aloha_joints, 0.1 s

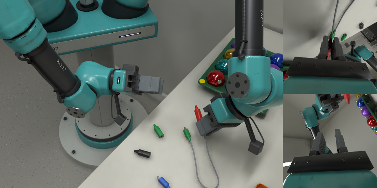R joints -5 58 117 127 79 -59, 552 77 120, 54 83 16, -45 44 -78, 28. L joints -1 52 81 13 59 -2, 666 172 48, -20 -51 -84, 11 -86 50, 12. Camera 1019 -126 656, -63 22 -75, 31 95 1
[-0.020, 0.914, 1.413, 0.227, 1.026, -0.028, 0.12, -0.091, 1.011, 2.040, 2.224, 1.380, -1.023, 0.30]

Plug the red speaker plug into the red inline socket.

[-0.059, 0.883, 1.504, 0.073, 0.877, 0.065, 0.06, -0.091, 1.011, 2.040, 2.225, 1.380, -1.023, 0.30]
